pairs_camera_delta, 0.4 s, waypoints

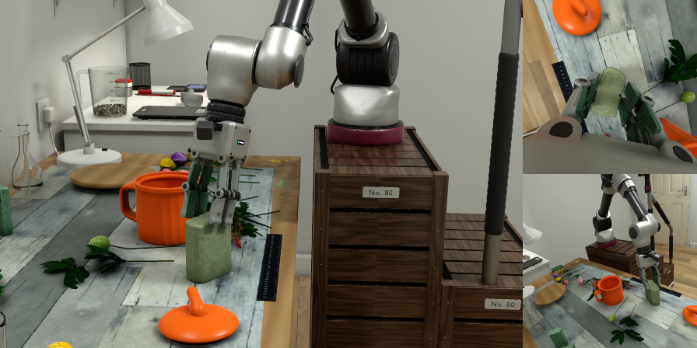R -87 60 1196, -18 98 0, -81 -14 57, 44. Camera 1220, 0 -97 -25

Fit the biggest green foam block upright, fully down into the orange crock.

position x=+0 y=-48 z=-12 rotation rx=+0.0 ry=-0.6 rz=+0.3 grip=-4
